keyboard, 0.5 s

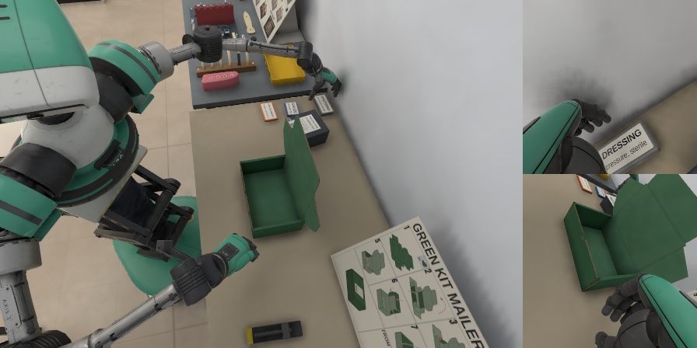R -54 700 159, 6 100 -5, 58 0 82, 21, tips 15 29 124, 21 65 125, 4 65 125, -12 66 122, -27 68 109. L 267 772 825, 1 100 0, -97 1 -25, 92, tips 15 6 124, 21 -100 126, 4 -103 125, -13 -100 121, -27 -98 106. Base. Camera 1645, 2 86 51, 100 -2 0

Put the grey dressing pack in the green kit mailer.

L> a1 f47 x1 middle 0 5 1
